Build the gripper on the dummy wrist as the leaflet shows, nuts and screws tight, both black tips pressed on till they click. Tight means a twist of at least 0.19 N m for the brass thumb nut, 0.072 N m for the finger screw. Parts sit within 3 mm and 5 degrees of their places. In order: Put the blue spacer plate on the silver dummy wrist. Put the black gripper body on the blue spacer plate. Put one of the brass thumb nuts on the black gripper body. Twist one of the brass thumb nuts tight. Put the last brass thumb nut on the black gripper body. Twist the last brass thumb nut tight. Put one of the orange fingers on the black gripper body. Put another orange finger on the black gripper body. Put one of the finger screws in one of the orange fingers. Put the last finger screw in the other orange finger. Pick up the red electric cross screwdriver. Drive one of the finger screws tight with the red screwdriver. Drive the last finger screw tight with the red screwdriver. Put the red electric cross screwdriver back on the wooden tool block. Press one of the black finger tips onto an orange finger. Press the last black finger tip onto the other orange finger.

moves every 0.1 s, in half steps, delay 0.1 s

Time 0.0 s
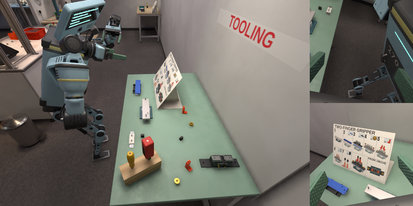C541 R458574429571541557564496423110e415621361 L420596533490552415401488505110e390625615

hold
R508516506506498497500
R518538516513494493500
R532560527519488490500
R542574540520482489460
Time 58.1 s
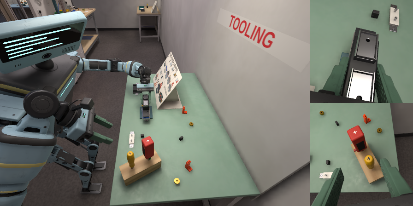C541 R465603327563576513521500402058e406613268 L489661431503572431400499495040e426634514

L508526509
L508530509
L504500501500500500500
hold
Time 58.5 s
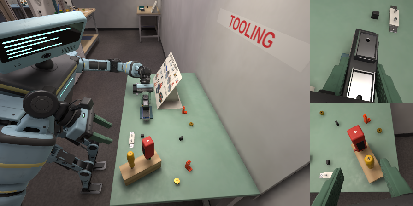C541 R465603327563576513521500402058e406613268 L489662431503571430400499495040e426635514

hold
hold
L503500503
hold
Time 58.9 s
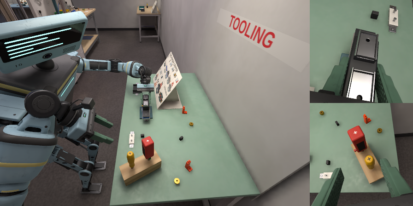C541 R465603327563577513521500402058e406613268 L490662431503572430400499495040e426635514

hold
L503502503
L503504503
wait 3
L503506500
L501504501
L501504504
hold
L503504503
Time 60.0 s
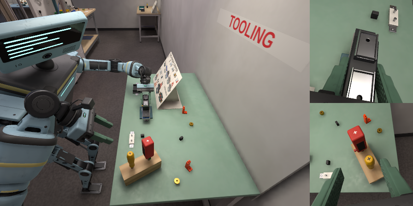C541 R466603327563577513521500402058e406613268 L490662431503572430400499495040e426635514

L504504504
hold
L506504503
hold
L506504500
hold
L503504500
hold
L503502497
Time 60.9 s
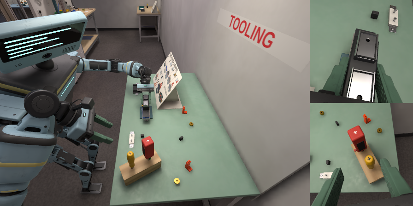C541 R465603327563577513521500402058e406613268 L490662431503572430400499495040e426635514

L501504499
L500504500
L497504500
L499504501
L500504503
L499504504
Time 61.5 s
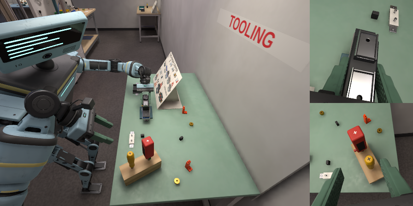C541 R466603327563577513521500402058e406613268 L489662431503572430400500495040e426635514

L500502506
L501504507
hold
L504502507
L507504510
hold
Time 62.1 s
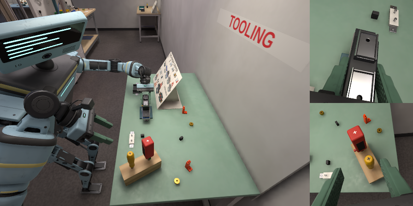C541 R465603327563577513521500402058e406613268 L489662431503572430400499495040e426635514

L508502509
hold
L508504506501496499500
L507502504501494499500
L506502503501492499500
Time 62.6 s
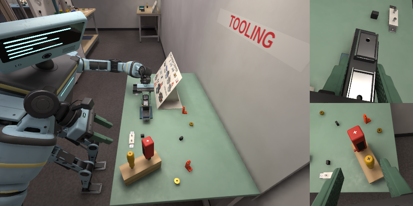C541 R465603327563577513521500402058e406613268 L490662431502572430400498495040e426635514

L501502501500494497500
L500502500500500497500
L503502503501506499500
hold
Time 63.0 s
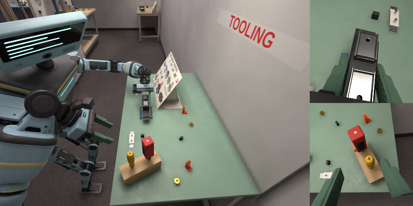C541 R466603327563577513521500402058e406613268 L489662431504571430400499494040e426635514

L503502503503502500500
L501504501503492500500
L501506501501486499500
hold
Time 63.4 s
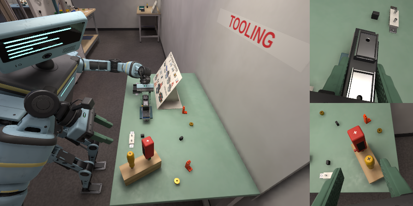C541 R466603327563577513521500402058e406613268 L489662431504571430400499492040e425635515

hold
L503504500501494499500
L501504501500500500500
L501504501500504500500
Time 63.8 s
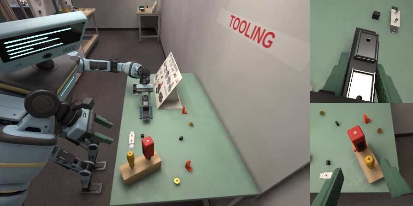C541 R466603327563577513521500402058e406613268 L489663431504570429400499492040e425636515

L500500500501506499500
L499500499501506499500
L499500499500504500500
L499502499500500500500
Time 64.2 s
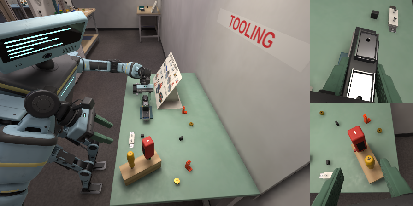C541 R466603327563577513521500402058e406613268 L489663431503570428400499495040e425636515

L500502500500498500500
L501502499500496500500
L501502499501494499500
L501502499501496499500
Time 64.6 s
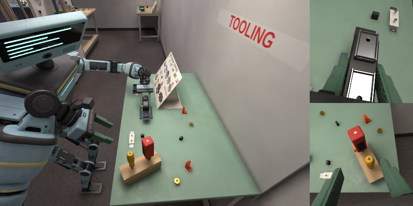C541 R466603327563577513521500402058e406613268 L489663431504569428400499493040e424637515

L500504500500496500500
hold
L499504499500498500500
L499504499
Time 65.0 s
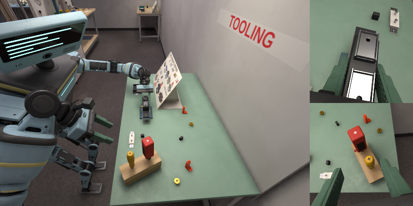C541 R466603327563577513521500402058e406613268 L489664431505568427400499493040e424637515

L500504500500500500500
hold
L500504500501502499500
L500504500501500499500
L500498500500500500500
hold
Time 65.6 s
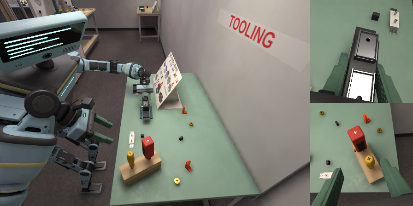C541 R466603327563577513521500402058e406613268 L489664432505567426400499493040e424638515

hold
hold
hold
L500500500500500500518
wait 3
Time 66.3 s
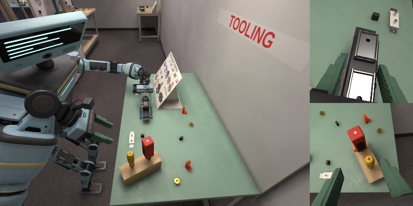C541 R466603327563577513521500402058e406613268 L489664431505567426400499493058e424638515

R504504499 L500496500
R520520489500498500500 L500474500
R541538477500494500500 L499450501
R559552469501490499500 L497436506500496500500
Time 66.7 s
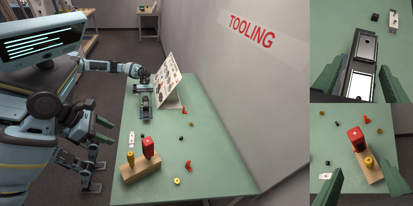C541 R467605326563577514522500402058e405614268 L489662432505567426400499493058e424637516

R571562465501488499488 L494434511500490500500
R577566465500488497500 L485438528501480501500
R578568469500486497500 L478442543503470500500
R578568475500486497500 L475444552503466500500
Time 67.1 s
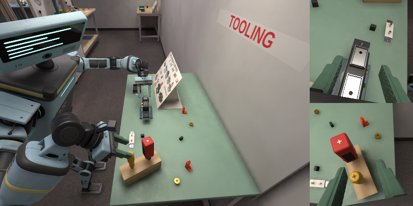C541 R482618319562576519530500405046e400618266 L487648435511568428401499484058e423631520

R580570479500486497500 L474448553501466501500
R581572483501484499500 L472452555501466501500
R581574489501484499500 L469452557504466501500
R578576497500486497500 L469454560503466503500
